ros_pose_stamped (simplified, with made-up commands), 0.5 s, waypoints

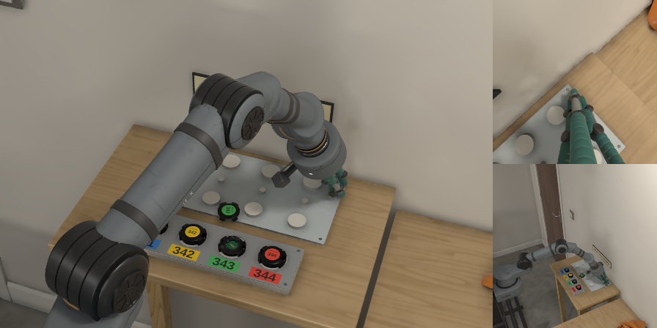R 785 -190 18, 41 -23 -88, -4 -97 23, 12. Base. Camera -305 -361 1104, 69 23 -69, 33 -94 1
pose: {position: {x: 0.7850, y: -0.1899, z: 0.0177}, orientation: {x: 0.970, y: 0.003, z: 0.212, w: 0.118}}
gripper: {position: 0.0120}
base: {forward: 0.0000, left: 0.0000, turn_left: 0.000}

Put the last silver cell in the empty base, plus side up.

pose: {position: {x: 0.7169, y: -0.1682, z: 0.0181}, orientation: {x: 0.971, y: 0.003, z: 0.207, w: 0.118}}
base: {forward: 0.0000, left: -0.0001, turn_left: 0.000}
